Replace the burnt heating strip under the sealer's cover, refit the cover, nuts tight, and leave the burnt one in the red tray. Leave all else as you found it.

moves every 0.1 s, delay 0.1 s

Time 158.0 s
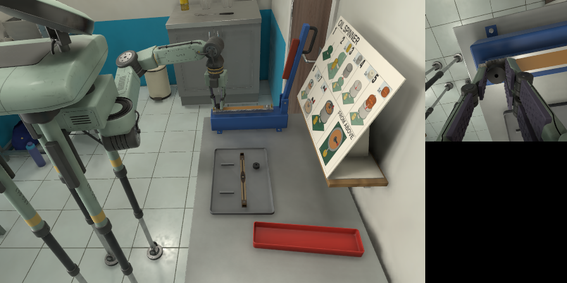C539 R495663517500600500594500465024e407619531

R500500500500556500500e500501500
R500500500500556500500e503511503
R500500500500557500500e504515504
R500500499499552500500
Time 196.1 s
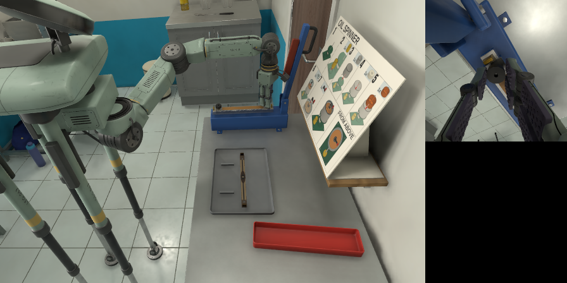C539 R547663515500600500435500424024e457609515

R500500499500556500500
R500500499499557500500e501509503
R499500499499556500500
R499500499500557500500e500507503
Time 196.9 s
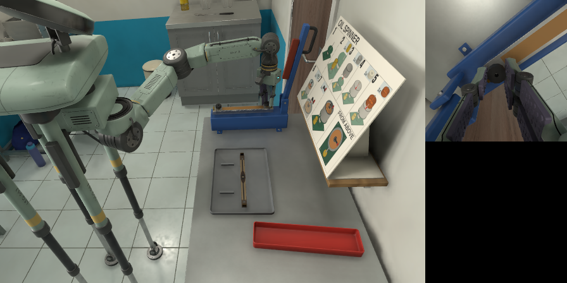C539 R547663515500600500431500573024e458615517

R499500500500556500500
R499500500500556500500e502504501
R499500501500555500500
R499500501500557500500
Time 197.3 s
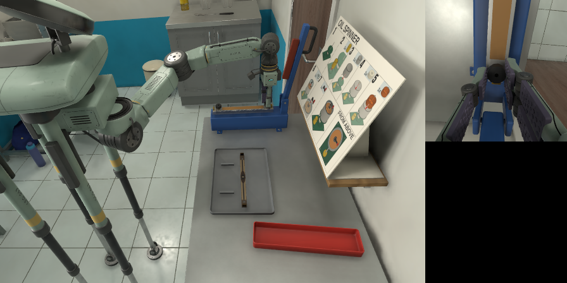C539 R547663515500600500507500600024e458617518

R499500501500557500500e501504501
R500500501500556500500
R500500501501556500500e502502500
R500500501501557500500
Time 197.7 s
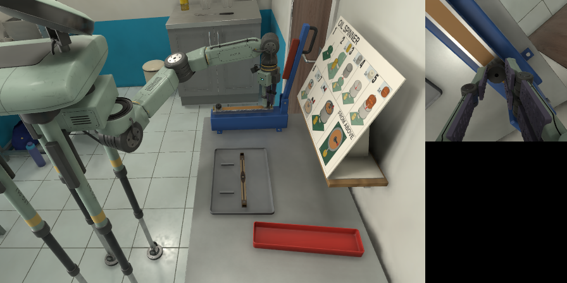C539 R547663515500600500578500562024e458620518

R500500501500556500500
R500500501500556500500e500504501
R500500501500557500500
R500500501500556500500e500502500
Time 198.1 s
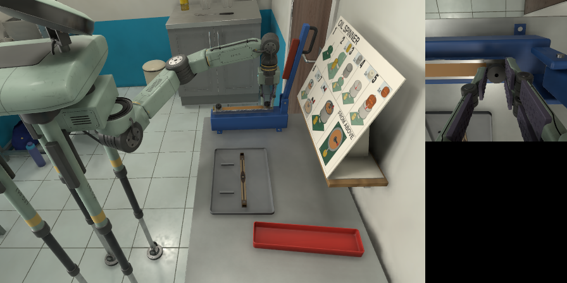C539 R547663515500600500598500483024e459622519

R501500501500557500500
R501500500500551500500e500502500
R501500500500534500500
R501500500500512499500
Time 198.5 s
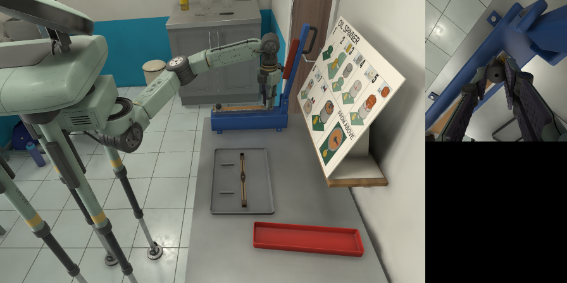C539 R547663515500600500555500417024e459623519

hold
hold
R501500500500477500510
R501500500500453500509e499497499
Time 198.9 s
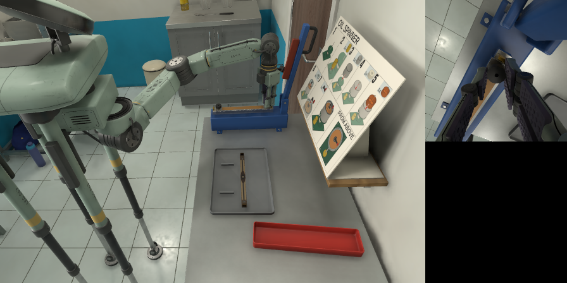C539 R547663515500600500546500411024e459623519

R500500500500444500500
R500500500500444500500e497497500
R500500500500444499500
R500500500500443500500e498493499
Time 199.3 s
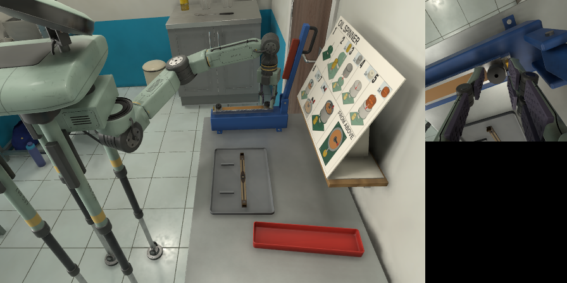C539 R547663515500600500594500466033e459622519

R500500500500443500500
R500499500500445500500
R500500500500444500500e498497500
R500500500500443500500
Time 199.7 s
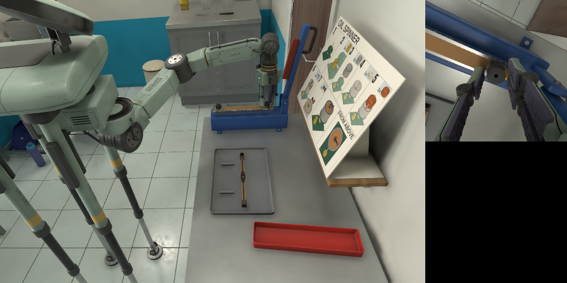C539 R547663515500600500589500546033e459620518

R500500499500444500500e498494499
R500500500500444500500
R500499500500445500500e499493498
R500500500500443500500
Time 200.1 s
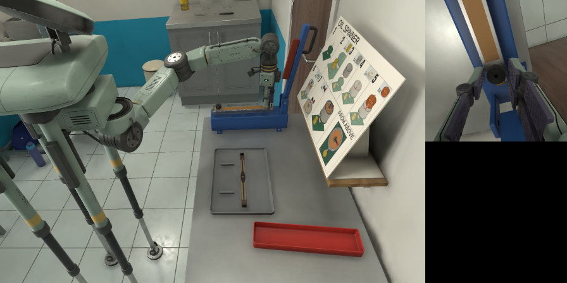C539 R547663515500600500525500597033e458618518

R500500500500444500500e499494499
R500500500500444500500
R500500500500444500500e499493498
R500500500500445500500
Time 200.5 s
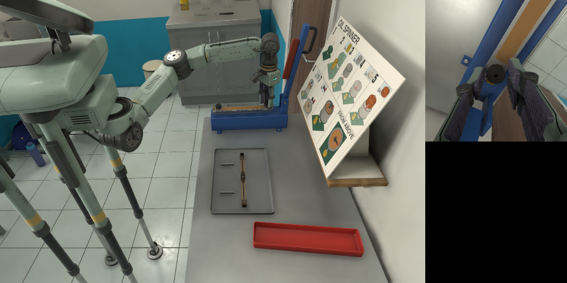C539 R547663515500600500444500583033e458616518

R500499500500444500500e497493498
R500500500500443500500
R500500500500444500500e499491497
R500500500500443500500
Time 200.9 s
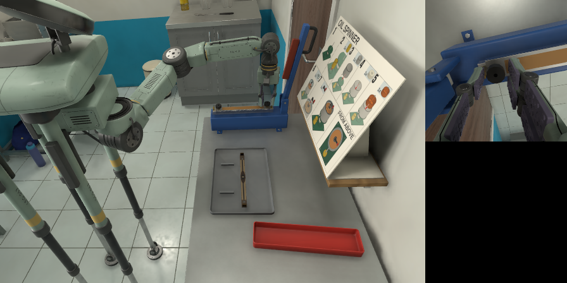C539 R547663515500600500401500516033e458613517

R500499500500444499500e497491498
R500500500500443499500
R500500500500444500500e499491496
R500500500500451500488
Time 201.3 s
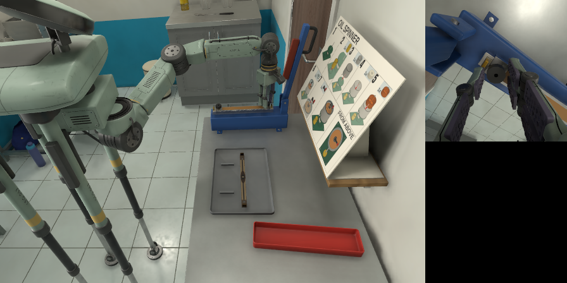C539 R547663515500600500429500430033e457608515

R500500500500489500500
R500500500500532500500e501504502
R500500500500553500500
R500500500500557500500e501508503
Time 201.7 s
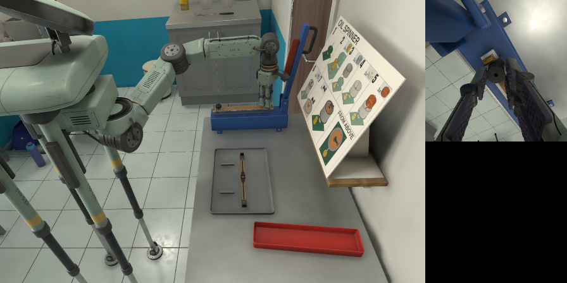C539 R547663515500600500435500424025e457609515

R499500500500556500500
R500500500500556500496e502506502
R500500500500557500500
R500500500500555500500
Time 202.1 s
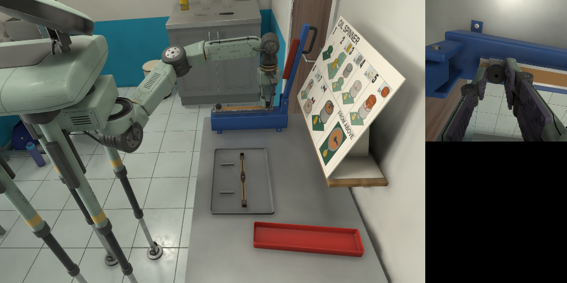C539 R547663515500600500400500499024e457612516

R500500501500556500500e501507502
R500500501500556500500
R500500501500556500500e501505501
R500500500500556500500
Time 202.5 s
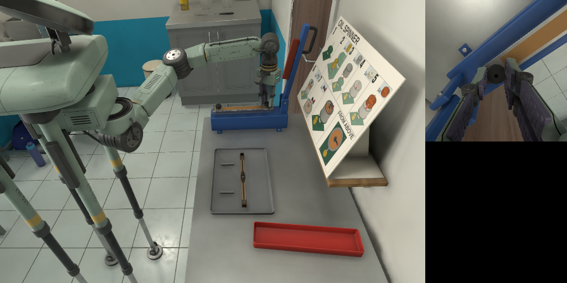C539 R547663515500600500431500573024e458615517

R500500500501556500500e501505501
R500500500501556500500
R500500500500556500500e501504501
R500500500500557500500
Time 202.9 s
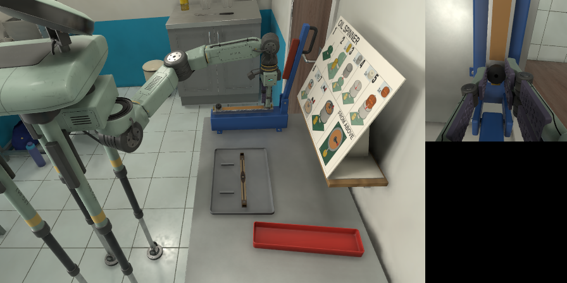C539 R547663515500600500507500600024e458618518

R500500500500557500500e501504501
R500500500500556500500
R500500500500555500500e501505501
R500500500500556500500
